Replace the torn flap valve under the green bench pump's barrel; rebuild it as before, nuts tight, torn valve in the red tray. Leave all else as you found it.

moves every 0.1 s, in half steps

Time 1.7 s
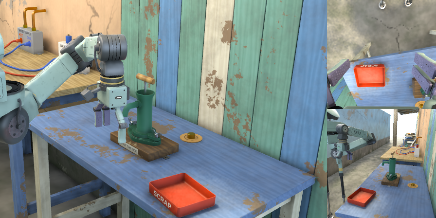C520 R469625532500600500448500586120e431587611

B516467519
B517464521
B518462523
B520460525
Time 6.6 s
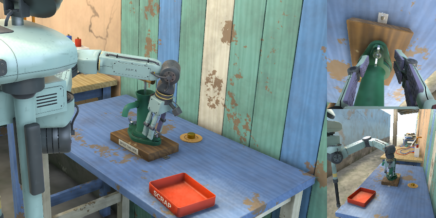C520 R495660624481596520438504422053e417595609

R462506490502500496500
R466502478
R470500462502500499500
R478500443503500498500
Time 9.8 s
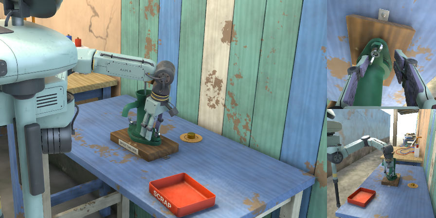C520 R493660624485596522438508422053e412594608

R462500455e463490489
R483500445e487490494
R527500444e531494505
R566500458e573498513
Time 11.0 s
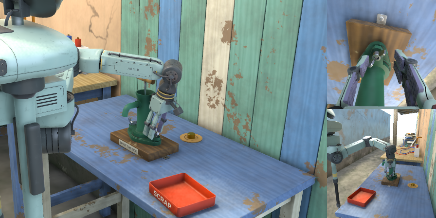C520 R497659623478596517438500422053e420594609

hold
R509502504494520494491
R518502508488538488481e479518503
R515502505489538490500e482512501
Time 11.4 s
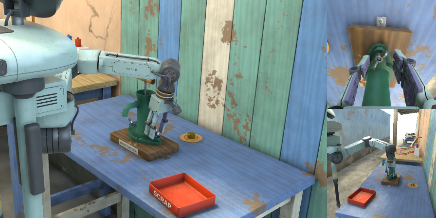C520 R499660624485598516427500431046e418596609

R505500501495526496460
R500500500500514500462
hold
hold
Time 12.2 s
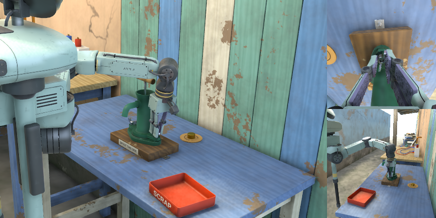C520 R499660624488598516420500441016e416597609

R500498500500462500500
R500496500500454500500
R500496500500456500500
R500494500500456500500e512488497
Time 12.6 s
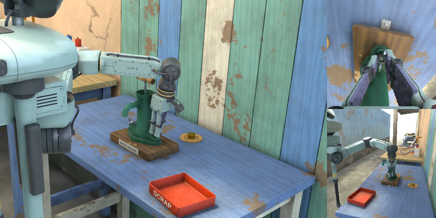C520 R500660624484598511442500419016e419597610

R500494500500458500500
R500498500500474500500
hold
hold
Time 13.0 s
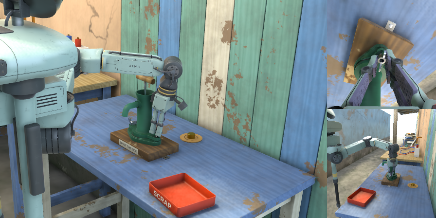C520 R499659624482598508460500409016e421595609

hold
R502490499
R502478499
R500474500
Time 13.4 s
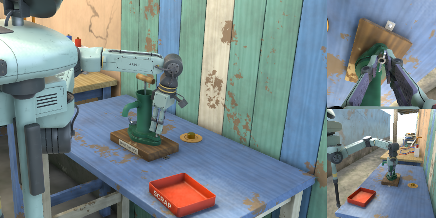C520 R500656624482598508459500409016e421594609

R502480499
R510492489500506500500
R522504475500514500500
R540514453500526500500e532502502
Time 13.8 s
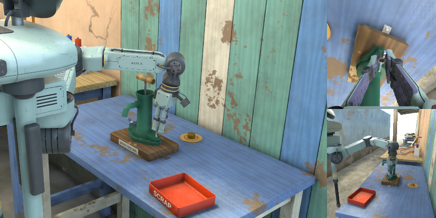C520 R503655620483598509452500412016e423594609

R555522437500536500500e546504503
R557536436502536499500e551514504
R551550442500534500500e548526506
R543562451499528498500e539532507
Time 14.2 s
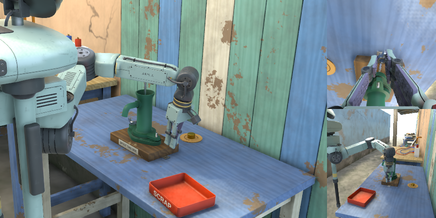C520 R515664607485598514431500428016e433597610

R531566465499520498500e534532506
R519560477499512498500e522530506
R509548488499506498500e512524505
R502530496
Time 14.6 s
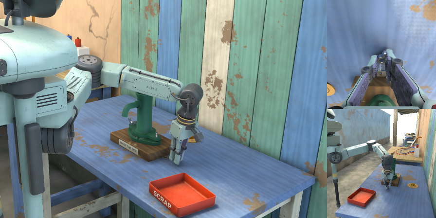C520 R519676602487598514425500434016e439603611

R500516500
R500506500500500500500
R500502500500500500520
hold
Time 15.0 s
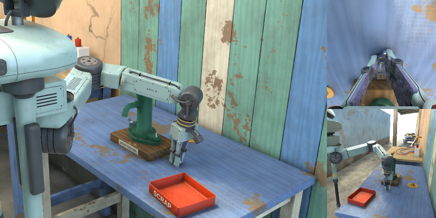C520 R519677603488598514425500434018e439604611

hold
hold
hold
hold
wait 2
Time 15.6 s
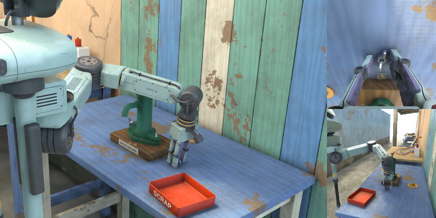C520 R519677603488598514425500434036e439604611

R499492498
R497478499501502502500
R492456502501504502500
R481440504500510500517
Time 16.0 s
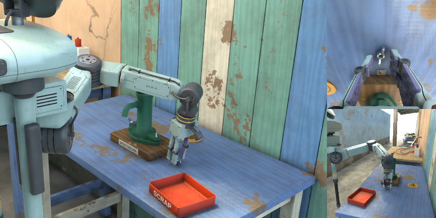C520 R518672603487598515424500435036e438602611

R460432507500520500500e448462494
R439434511500530500500e425460491
R425438510500538500500
R418448507500546500500
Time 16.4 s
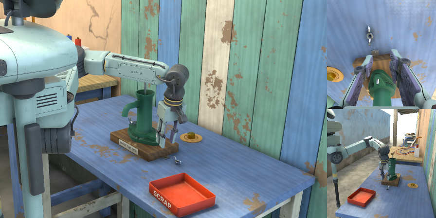C520 R506658604491598517412501452036e422594609

R411468495498554501500
R410492481499558503500
R406508475499564503500
R405516477498566501500e379538465
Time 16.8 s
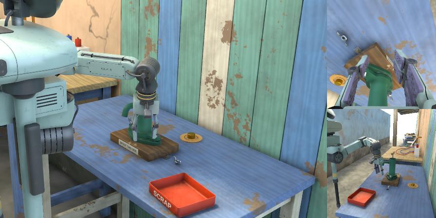C520 R486654601499598520400500494053e398598605

R404516495498568501500
R406510514499566503500
R406506533499568503500
R413500545498566501500e404564432
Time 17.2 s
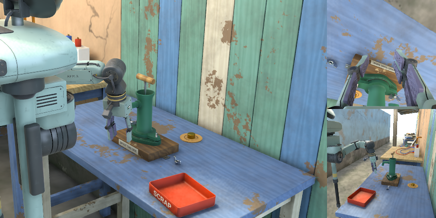C520 R465657604508598518410500544053e371610593

R420498561498566501500e423554437
R435496571501566502500e453542456
R449496586501568502500e482536481
R464494596501566502500e504528507
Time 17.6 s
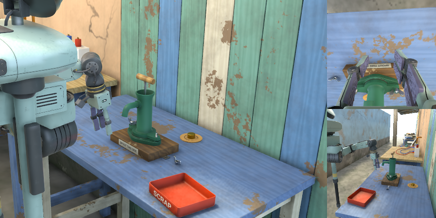C520 R450656619516598511443500582053e359621583

R479492598501566502500e523514526
R498490594501566502500e538500540
R520488595501570502500e558494559
R542486594503572501500
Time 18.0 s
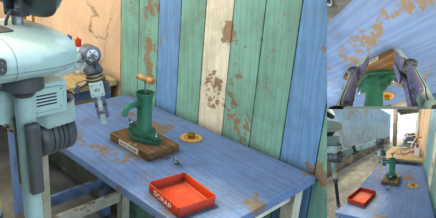C520 R449653640519598501490501599053e367623591

R557486585502572499500
R567486570500570496500
R577486552499568491500e588460550
R577486536499562491500e581454538
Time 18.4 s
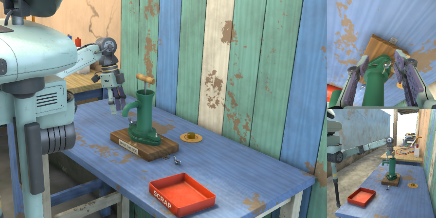C520 R462651655521597489541502591053e386619604

R562486521500546493500
R541492510500528496500
R522496506501514497500
hold
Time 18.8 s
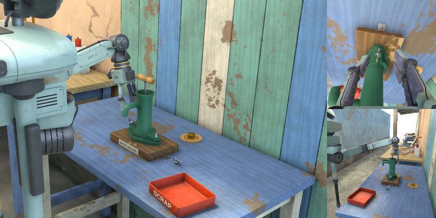C520 R471649659521596483563501578053e397616608

hold
hold
R506520490499498498500
R514540480
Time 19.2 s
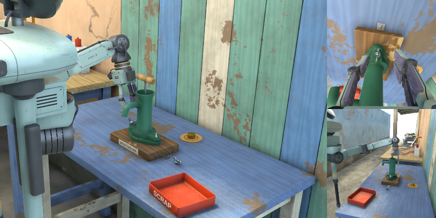C520 R472650658522596483562500578053e396617608

R524550474
R535548472e497522502
R538532482
R539516495
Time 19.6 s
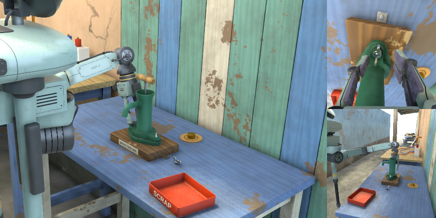C520 R478660653522596483562500579053e396622609

R537506508
R534502522
R528500539
R519498556
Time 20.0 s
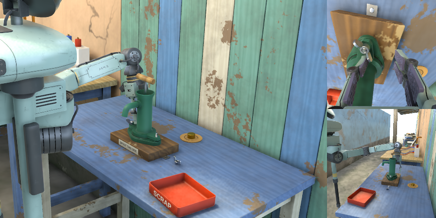C520 R485660657521596482562501578053e404622611

R475500556e513490502
R432498543e475492494
R420498494e429504479
R439500445
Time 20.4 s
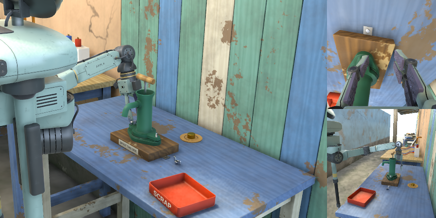C520 R475660664522596483562500579052e401621610

R495500429
R551498442500500500500e503504501
R569500480e539492514
R560500518
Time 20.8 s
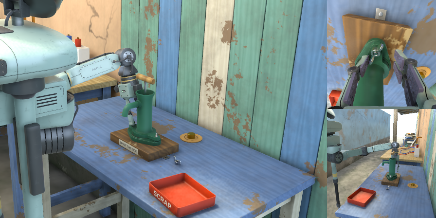C520 R480660653522596484562499579053e397622609

R540500544
R517500553
R472500554
R432500543e479494496
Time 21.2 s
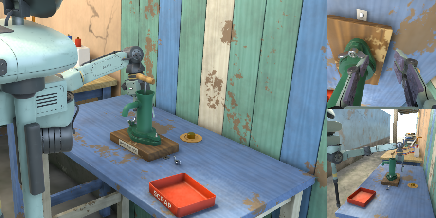C520 R484660663522596482562500578053e407621612

R419500497e433502482
R439498445e414512472
R498498429e450508483
R551500442
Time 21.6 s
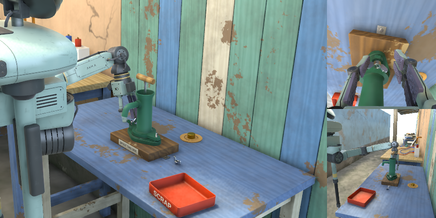C520 R473660656522596484561499579052e393622607

R569500480
R563500516
R540498544
R517498553
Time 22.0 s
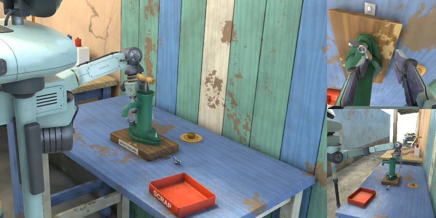C520 R485660656522596483562500579053e404622611

R472500554e514490503
R432500543e475492494
R420500494e434502483
R439500445e415510474
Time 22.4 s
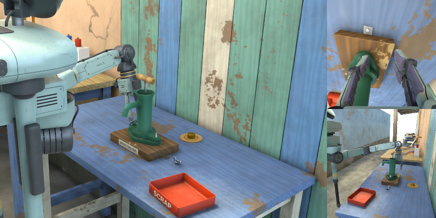C520 R475660664522596483562500579052e401620610

R496500428e450514483
R550500440e504504502
R571500479
R561498517
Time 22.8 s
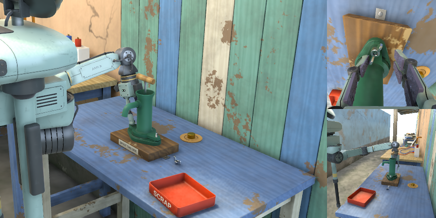C520 R481659653522596484562499579053e398622609

R537500543
R516500554
R472500554
R433500540e476490495
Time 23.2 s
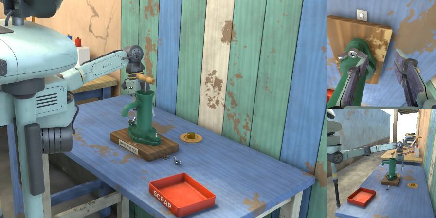C520 R484659663522596483562500578053e407621612

R420500494
R436500447
R480500442
R518500459
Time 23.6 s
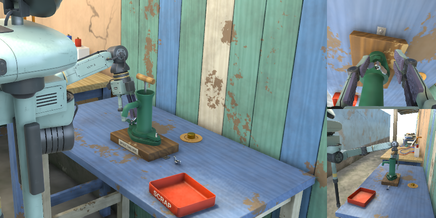C520 R471659657522596484561499579052e393622607

R533500478
R530500487
R518500494
hold
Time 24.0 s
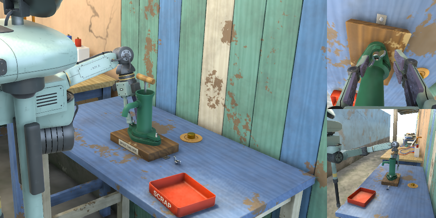C520 R477659654522596483562500579053e396623608

hold
hold
R488502495507520508491e500484500
R480502493513538513481e499476498
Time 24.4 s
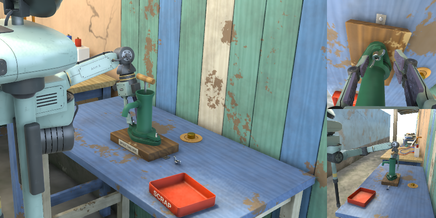C520 R476660653519597484567500575052e396621608

R485500495510534508500e503484501
R495500499502526503460
R500500500500514500460
R500500500500504500500
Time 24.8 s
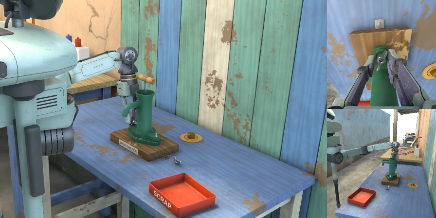C520 R474660653512598485580500560022e397620609

R500500500
hold
hold
hold
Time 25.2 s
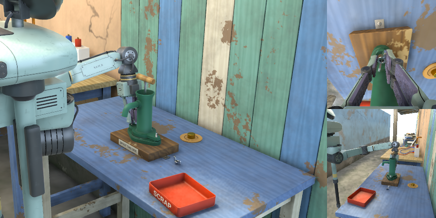C520 R474660653512598485580500560016e397620609

hold
R501500502500496500500
R501498502500480500500
R498498501500462500500
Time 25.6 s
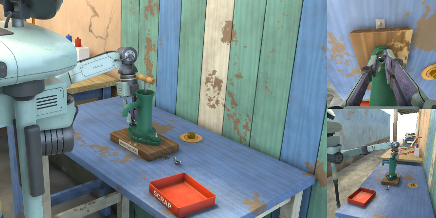C520 R474660652513598485576500565016e396620608

R498496501500454500500
R500494500500454500500e482494492
R500494500500454500500
R500494500500456500500
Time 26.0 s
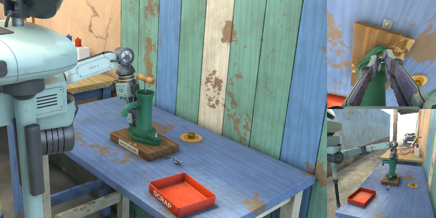C520 R474659652517598491550500586016e392620607

R500496500500472500500
hold
hold
R500490500
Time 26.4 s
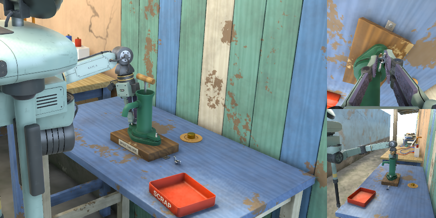C520 R474659652518598493539500592016e391619606

R500480500
R500476500
R497480499e499482498
R486490499
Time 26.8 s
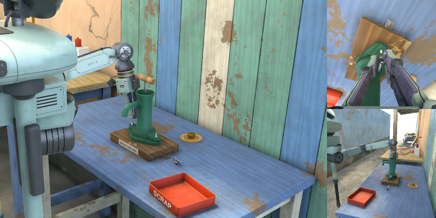C520 R474654652518598493539500592016e391617606

R467500496500504500500
R440510494500508500500
R416512492500508500500
R401516487497510499500e429514459
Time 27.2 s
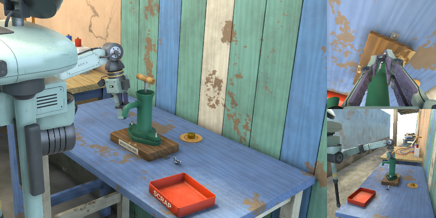C520 R462655651517598493543499590016e382619602

R401522482498512501500
R415534474498510501500
R437548468500508500500
R454562462500508500500
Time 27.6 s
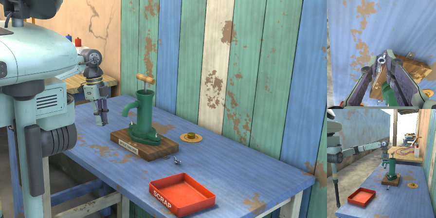C520 R443663646517598491550499587016e368625592

R470566462498508501500e465538465
R485556474e479524477
R492544486
R497528495
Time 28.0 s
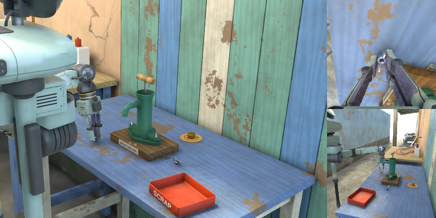C520 R439675640517598489553500585016e363632586

R499516498
hold
R500502500501500502520
hold
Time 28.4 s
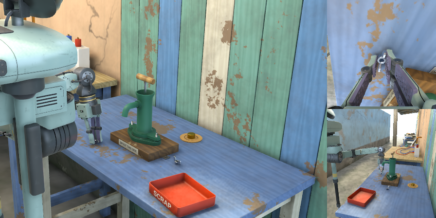C520 R439677640516598490553500585016e363633586

R500500500500500500500
hold
hold
hold
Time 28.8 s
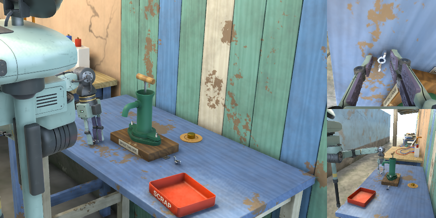C520 R439677639516598490553500585036e363633586

hold
hold
R501490502
R501478502500502500500
R502458499503508501500
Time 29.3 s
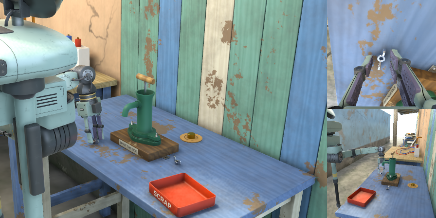C520 R439675640516598490553500585036e363632586

R505442497504516502540e506460510
R511434496510532508540e512432516
R518434494514550512540e516416516
R522440494515560514540e522432517
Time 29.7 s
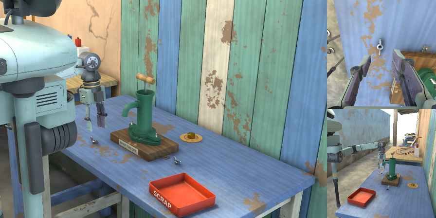C520 R441661639508599494572498569049e365619589

R525442495518564515540e523430512
R526442496521566511536e517426501
R526440494523568507500e509442495
R525440495524568505500e503466493
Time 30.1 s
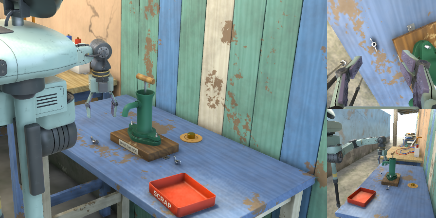C520 R447648637500600508597498526084e369605590

R526440496525568504500
R528440497525568499500
R527442498523566496500e488506491
R527444498522566494500e488508491
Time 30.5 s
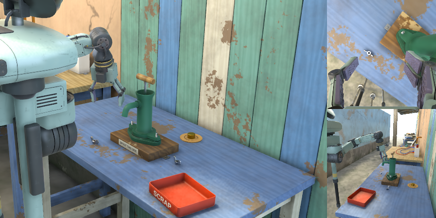C520 R453635637508596525597498474094e368603589

R531444493523566491500e486518492
R539454479522558489500e488524495
R547466465521550488500e490530499
R558486456520536483500e494534501
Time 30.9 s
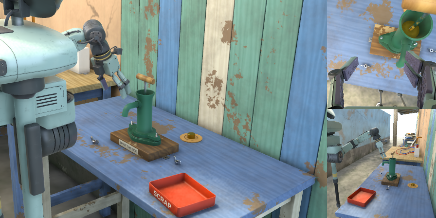C520 R461625632528590533576500435094e365607588

R564506459521524481500e496544505
R565526484523514477500e497560507
R561540513525506471500e495578503
R556548532527502468500
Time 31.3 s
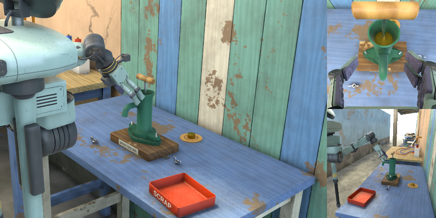C520 R475630629547577543567501426094e365620589

R550546540527500468494
R544540539525500471500
R536532532519500477500e507572491
R524520521512500486500e506544494
